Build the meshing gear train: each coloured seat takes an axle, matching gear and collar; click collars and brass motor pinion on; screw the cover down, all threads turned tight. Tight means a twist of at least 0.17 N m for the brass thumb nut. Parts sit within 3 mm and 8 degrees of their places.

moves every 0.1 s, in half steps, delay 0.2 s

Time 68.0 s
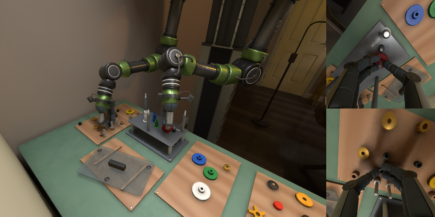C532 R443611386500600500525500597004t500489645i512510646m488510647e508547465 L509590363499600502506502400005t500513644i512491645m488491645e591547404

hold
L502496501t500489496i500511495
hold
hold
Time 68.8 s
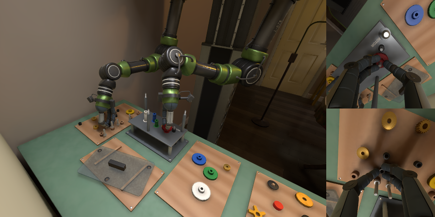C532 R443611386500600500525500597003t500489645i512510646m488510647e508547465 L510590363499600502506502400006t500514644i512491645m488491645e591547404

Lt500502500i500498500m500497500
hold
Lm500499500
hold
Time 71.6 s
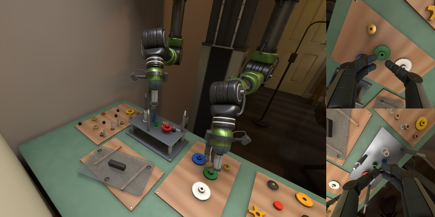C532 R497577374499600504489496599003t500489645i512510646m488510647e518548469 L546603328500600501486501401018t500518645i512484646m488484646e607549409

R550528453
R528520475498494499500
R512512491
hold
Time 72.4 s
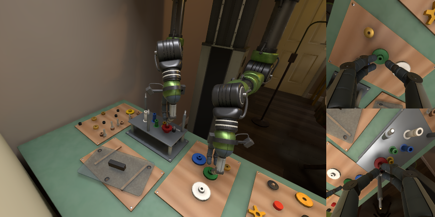C532 R510582363499600504478496598003t500489645i512510646m488510647e518547461 L548603328500600501486501401018t500518645i512484646m488484646e608549409

R501514503
R501514503
R501514503
R499514502
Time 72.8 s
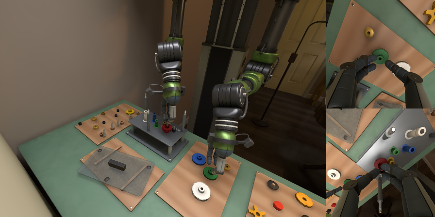C532 R510584363498600502478498598003t500489645i512510646m488510647e518548463 L548603328500600501486501401018t500518645i512484646m488484646e608549409

R500512500
R500510500
hold
hold
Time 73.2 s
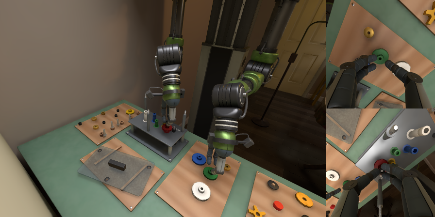C532 R510586363498600502478498598003t500489645i512510646m488510647e518548463 L548603328500600501486501401018t500518645i512484646m488484646e607549409

R501500503
hold
hold
Rt500505498i500496499m500495498
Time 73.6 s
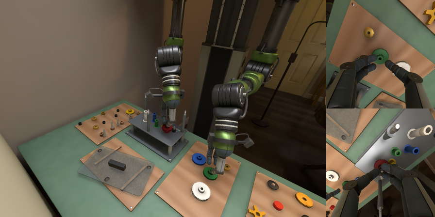C532 R510587363498600502478498598003t500489645i512510646m488510647e518548463 L548603328500600501486501401018t500518645i512484646m488484646e607549409

Rt500501499i500500499m500499499
Rt500496500i500504500m500504500
Rt500495500i500505500m500505500
Rt500495501m500505500
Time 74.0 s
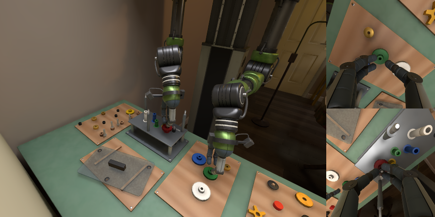C532 R510587363498600502478498598006t500488645i512511646m488511647e518548463 L548603328500600501486501401018t500518645i512484646m488484646e607549409

Rt500497501m500503500
Rt500499500m500501500
hold
R501494503
R501486503
R502480504498500499500
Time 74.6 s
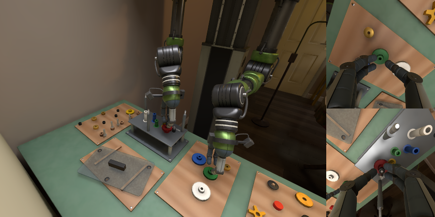C532 R510587363498600502478498598015t500484645i512515646m488515647e518548463 L548603328500600501486501401018t500518645i512484646m488484646e607549409

R504476505
R505480507
R507486508497500498500
R506494510
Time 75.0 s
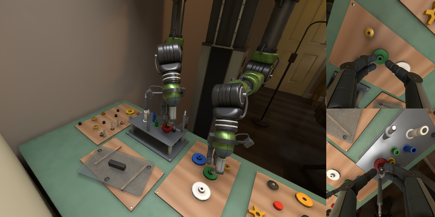C532 R510584363499600501478499598015t500484645i512515646m488515647e518548463 L548603328500600501486501401018t500518645i512484646m488484646e607549409

hold
hold
hold
hold
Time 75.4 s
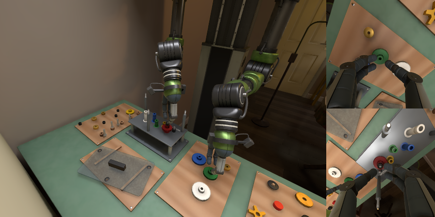C532 R511583364499600500478500598015t500484645i512515646m488515647e518548464 L548603328500600501486501401018t500518645i512484646m488484646e607549409

R502500501501500498500t500504500i500496500m500495500
R502502501
Rt500504500i500496500m500495500
R499504502t500504500i500496500m500495500
R499504502t500504500i500496500m500495500
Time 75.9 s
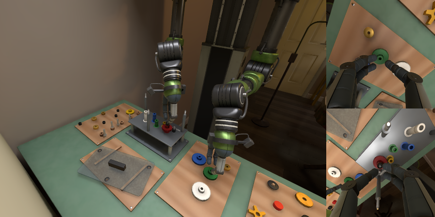C532 R511583364500600500478500598007t500487645i512512646m488511647e518548464 L548603328500600501486501401018t500518645i512484646m488484646e607549409

R501506503t500504500i500496500m500495500
R501510503t500504500i500495500m500496500
R501514503t500501500i500499500m500499500
R500520504t500503499i500497499m500497499
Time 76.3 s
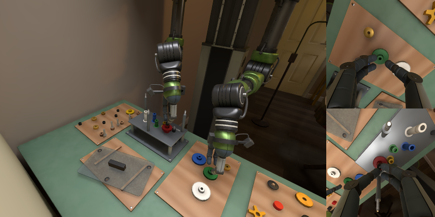C532 R511584364500600500478500598000t500491645i512508646m488506647e518548464 L548603328500600501486501401018t500518645i512484646m488484646e607549409

R500526507t500507497i500496498m500494497
R500532507
R500536507
R500526507m500497499
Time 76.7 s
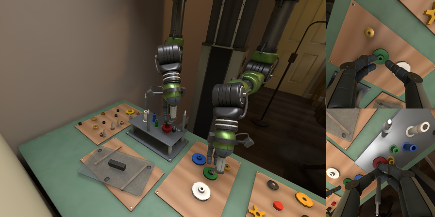C532 R511585364500600499478501598000t500493645i512505645m488503645e518548465 L548603328500600501486501401018t500518645i512484646m488484646e607548409

R500512504
R501500503
R501490503
R501488503
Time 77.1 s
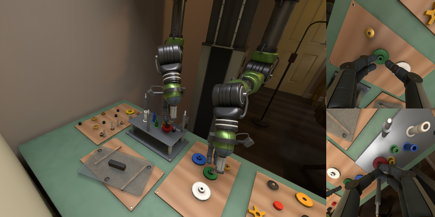C532 R511585364500600499478501598000t500493645i512506644m488502646e518548465 L548603328500600501486501401018t500518645i512484646m488484646e607549409

hold
Rt500505498i500496499
hold
hold
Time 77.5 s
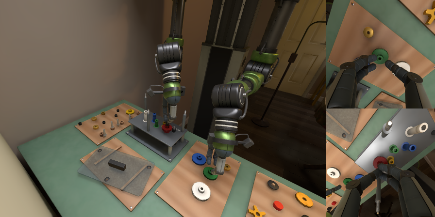C532 R511584364500600500478500598000t500495644i512504645m488503646e518548465 L548603328500600501486501401018t500518645i512484646m488484646e608549409

R500498500
hold
hold
Rt500501500i500500501m500499500
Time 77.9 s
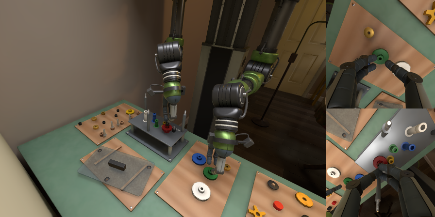C532 R511584364500600500478500598000t500495644i512504645m488503646e518548464 L548603328500600501486501401018t500518645i512484646m488484646e607549409

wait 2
Rt500502499i500499499
Rm500498499
Ri500499499
hold
R499488502500498500500t500501500m500499500
R498470503500494500500t500497500i500504500m500504500
R487450511500490500500t500492501i500508501m500509501
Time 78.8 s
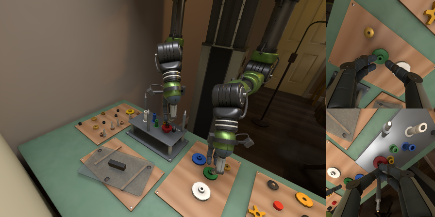C532 R511584364500600500478500598000t500494645i512505646m488503646e518548464 L548603328500600501486501401018t500518645i512484646m488484646e607549409

R468436523500484500500t500491500i500509501m500510500
R440442540500480500500m500508500
R411462555500476500500i500504500
R388492563500472500500
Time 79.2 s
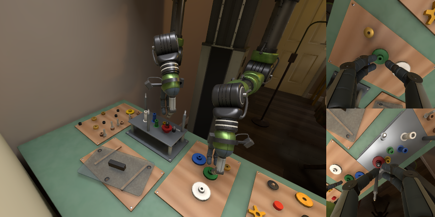C532 R507575367500600500471500596009t500486645i512513647m488512646e517548463 L548603327500600501486501401018t500518645i512484646m488484646e607549409

R376520560500468500500
R373542549500464500500
R372558538500462500500
R371566528500460500500
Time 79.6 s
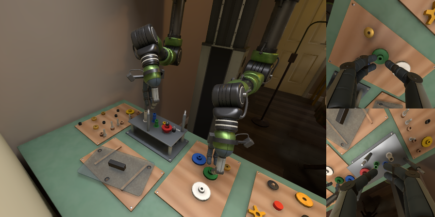C532 R488576376501600500455500590012t500485645i512515646m488514646e515548465 L548603328500600501486501401018t500518645i512484646m488484646e607549409

R372570521500460500500
R375570521500464500500
R378568520499468502500
R391560521499476502500
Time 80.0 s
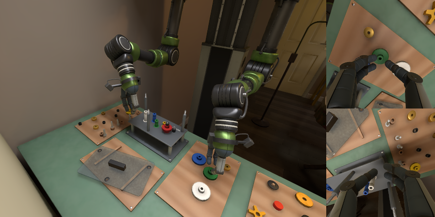C532 R467588379501600500437500578013t500485645i512515646m488514646e507546460 L548603328500600501486501401018t500518645i512484646m488484646e608549409

R413546519499484502500
R443528516
R469514510
hold
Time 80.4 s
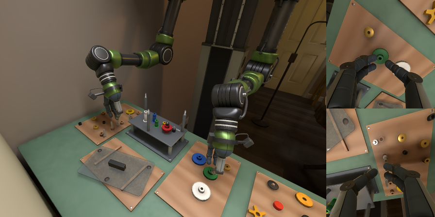C532 R451596382501600500429501570013t500485645i512515646m488514646e499544456 L548603328500600501486501401018t500518645i512484646m488484646e608549409

hold
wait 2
R502506501
R503516502
R502528504
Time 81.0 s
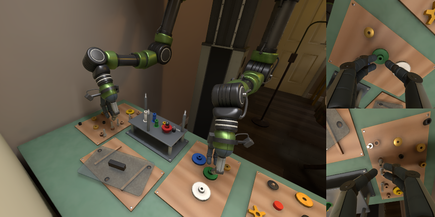C532 R449597383500600500429500570013t500485645i512515646m488514646e499544456 L548603328500600501486501401018t500518645i512484646m488484646e608549409

R502538504
R502544504
R502544501
R502534501
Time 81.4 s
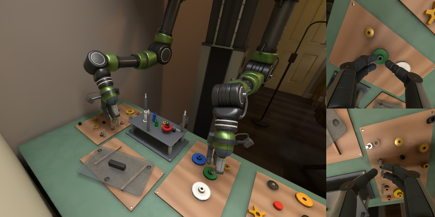C532 R450602383500600500429500570013t500485645i512515646m488514646e499544456 L548603328500600501486501401018t500518645i512484646m488484646e608549409

R502524501
R502512501
R502506501
hold
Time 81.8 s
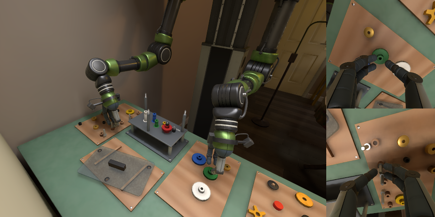C532 R450607383500600500429500570013t500485645i512515646m488514646e498544456 L548603328500600501486501401018t500518645i512484646m488484646e608549409

hold
hold
Rt500504500i500495500m500495500
hold
hold
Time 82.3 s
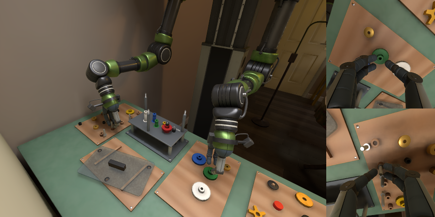C532 R450608383500600500429500570011t500486645i512514646m488514646e499544456 L548603328500600501486501401018t500518645i512484646m488484646e608549409

Rt500504500i500495500m500495500
Rt500504500i500495500m500495500
Rt500504500i500499500m500495500
Rt500501499i500498498m500499499
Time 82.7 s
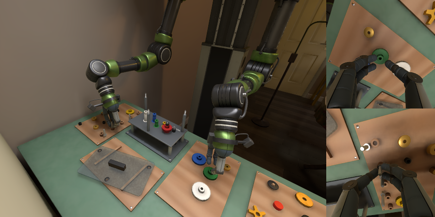C532 R450608383500600500429500570001t500490645i512509647m488508647e499544456 L548603328500600501486501401018t500518645i512484646m488484646e608549409

Rt500504498i500495498m500498499
Rt500503498i500495498m500499499
Rt500502500i500496499
hold
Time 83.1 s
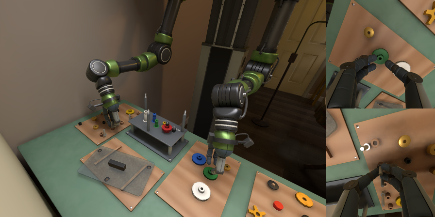C532 R450608383500600500429500570000t500491645i512509647m488505646e499544456 L548603328500600501486501401018t500518646i512484646m488484646e608549409

Rm500501500
Rt500502499
hold
hold
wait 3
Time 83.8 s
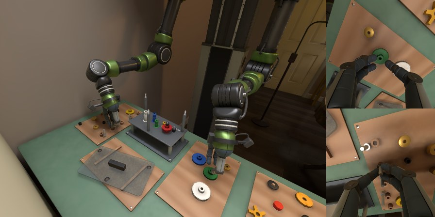C532 R450608383500600500429500570000t500491645i512509647m488506646e499544456 L548603328500600501486501401018t500518645i512484646m488484646e608549409

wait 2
R502480501
R503458502501498503500
R512426500501494503500
R527402497501490503500
R553392491501482503500
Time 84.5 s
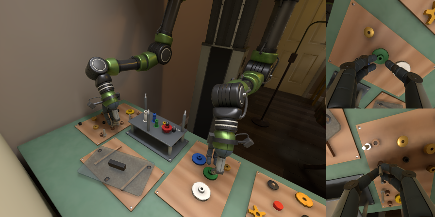C532 R450603383499600500428499569000t500491645i512509647m488506646e499544456 L548603328500600501486501401018t500518645i512484646m488484646e608549409

R581398487501474505500i500495498m500499500
R607420483501466505500t500503499
R627442480501460505500m500498499
R636460479501456505500t500504498i500494498
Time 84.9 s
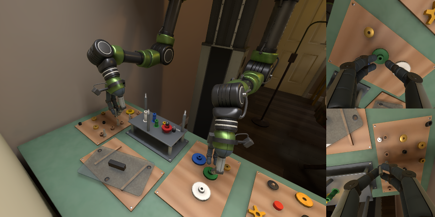C532 R461587381496600500420497560000t500491645i512509647m488505646e503545457 L548603328500600501486501401018t500518645i512484646m488484646e608549409

R642470478500454504500t500505498m500498499
R642478478500452504500
R642484478500452504500i500493497
R637494477500452504500i500492497
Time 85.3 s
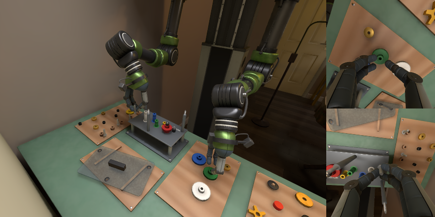C532 R483581377493600500408494538000t500492645i512509647m488504645e510546458 L548603328500600501486501401018t500518645i512484646m488484646e608549409

R628506481498456503500m500499500
R598522487499468502500
R564532493500478500500t500503499i500493497
R533528496t500504498
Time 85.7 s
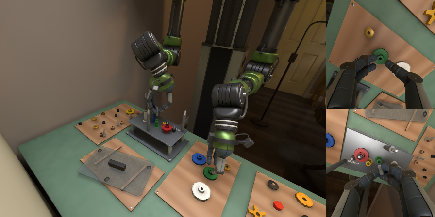C532 R502581374490600498402491516000t500492645i512509647m488503645e514546458 L548603328500600501486501401018t500518645i512484646m488484646e608549409

Rt500502499i500494498m500501500
Rt500501500i500495499m500502501
Ri500495498
hold
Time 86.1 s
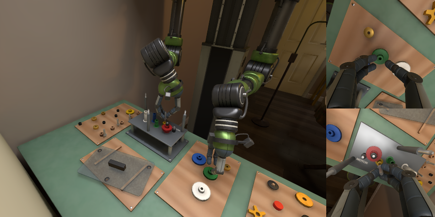C532 R508585373491600497401491509000t500491645i512509647m488504645e515547458 L548603328500600501486501401018t500518645i512484646m488484646e607549409

Ri500496498
R499500502498500499500
R498506503496500495500
R498510503494502494500
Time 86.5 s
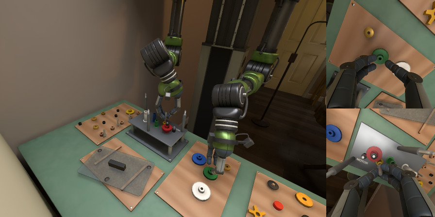C532 R508585373491600497401491509000t500490646i512509647m488505646e515547458 L548603328500600501486501401018t500518645i512484646m488484646e607549409

R498514503
R499514502
R499516502
R499518502
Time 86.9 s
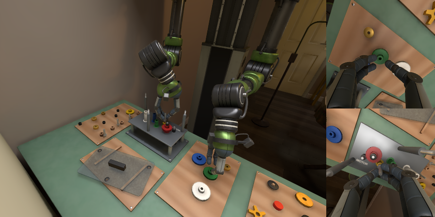C532 R507587373493600495401494510000t500491646i512509647m488505646e515547459 L548603328500600501486501401018t500518645i512484646m488484646e608549409

R501518503
R500520504
R498524503t500503499m500499500
Rt500504498i500495498m500499499
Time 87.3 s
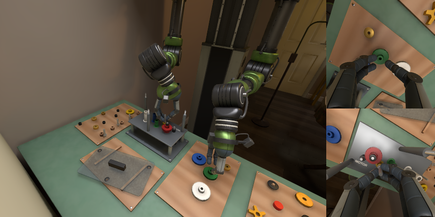C532 R507589373493600494401494510000t500491645i512508646m488505646e516547460 L548603328500600501486501401018t500518645i512484646m488484646e607549409

R499510502m500498499
R501500503t500505498
R501494503i500494498m500498499
R501492503
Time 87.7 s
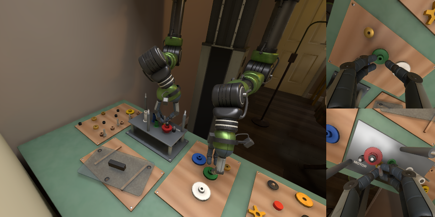C532 R507591373494600494401494510000t500491645i512508646m488504645e516547460 L548603328500600501486501401018t500518645i512484646m488484646e607549409

hold
Rt500503499i500495499m500501501
Rt500504498i500495498m500501500
Rt500505498i500494498m500499500
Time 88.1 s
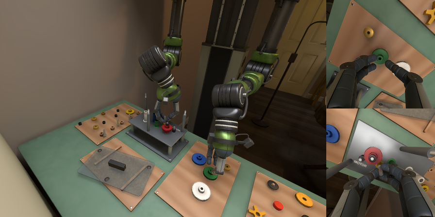C532 R507590373494600495401494510000t500491645i512509647m488503645e516547460 L548603327500600501486501401018t500518645i512484646m488484646e608549409

Ri500493497
Rt500504499i500495498m500499500
Rt500501500i500498500m500501500
Rt500499500i500501500
R501498503t500498500i500502500m500503500
Rt500497499i500503499m500504500
Rt500496499i500504499m500505500
Rt500497500
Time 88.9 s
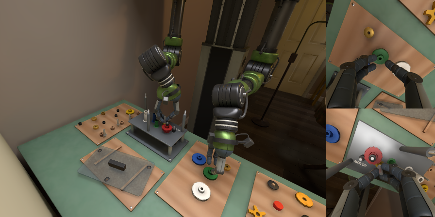C532 R507590373493600495401494510001t500489645i512510647m488505645e516547460 L548603328500600501486501401018t500518645i512484646m488484646e607549409

Ri500503500m500505501
Rt500499501m500505501
hold
Rt500499500m500503501
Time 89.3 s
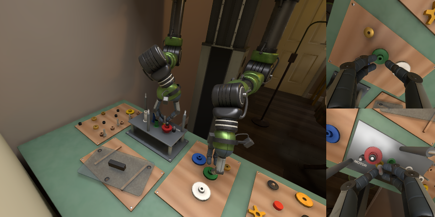C532 R507590373493600495401494510009t500486645i512514647m488510645e516547460 L548603328500600501486501401018t500518645i512484646m488484646e607549409

hold
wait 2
R501480503t500497500i500502500m500504500
R499462502
R495440501500504500500i500502500
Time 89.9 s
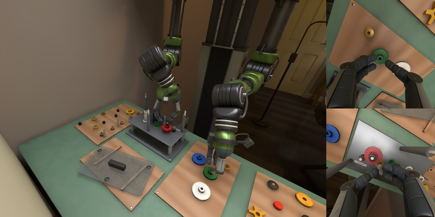C532 R507590373493600495401494510012t500485645i512515647m488513646e516547460 L548603328500600501486501401018t500518645i512484646m488484646e608549409

R485432505500510500500
R467440513501522498500
R449456521501534498500
R434476527501542498500
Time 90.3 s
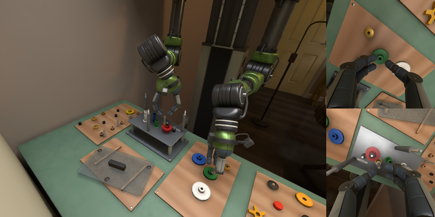C532 R505580373493600495401494515018t500482645i512517647m488517646e515547459 L548603328500600501486501401018t500518645i512484646m488484646e608549409

R429492531501548498500
R430502534501550498500
R432508535499550497500
R435510537499550497500
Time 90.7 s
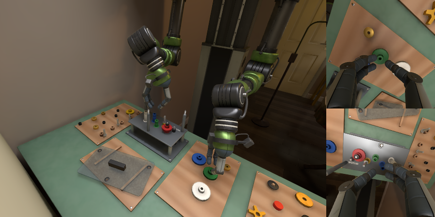C532 R496577377494600497407495536018t500482645i512517647m488517646e514547461 L548603328500600501486501401018t500518645i512484646m488484646e608549409

R439516539499550497500
R442518541500550500500
R446520543500550500500
R449522545500548500500
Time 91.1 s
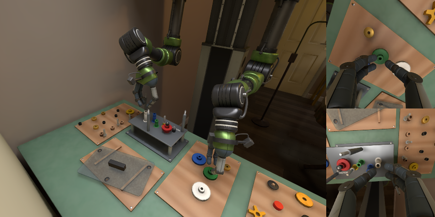C532 R485579383495600498420497560018t500482645i512517647m488517646e514548466 L548603328500600501486501401018t500518645i512484646m488484646e608549409

R453524547499548497500
R455526550499550497500
R459528552499550497500
R462530554500550500500
